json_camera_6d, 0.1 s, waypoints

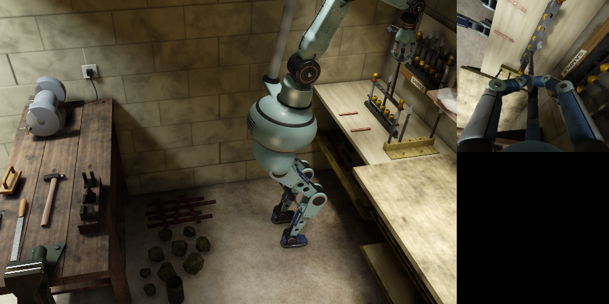R 810 -438 1994, 5 78 63, 98 -16 12, 4, tips 0 -13 146, 7 4 145, -8 4 145. Base. Camera 1963, 0 -79 -62
{"arm": {"position": [0.810, -0.438, 1.994], "rotation": [-0.188, -0.610, 0.770, 0.981, -0.158, 0.115], "gripper": 0.004, "thumb": [0.000, -0.013, 0.146], "index": [0.007, 0.004, 0.145], "middle": [-0.008, 0.004, 0.145]}, "base": [0.000, 0.000, 0.000]}

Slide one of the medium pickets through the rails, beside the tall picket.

{"arm": {"position": [0.810, -0.434, 1.997], "rotation": [-0.198, -0.601, 0.774, 0.979, -0.162, 0.125], "gripper": 0.001, "thumb": [0.000, 0.006, 0.135], "index": [0.000, -0.011, 0.137], "middle": [0.000, -0.010, 0.137]}, "base": [0.000, 0.001, 0.000]}
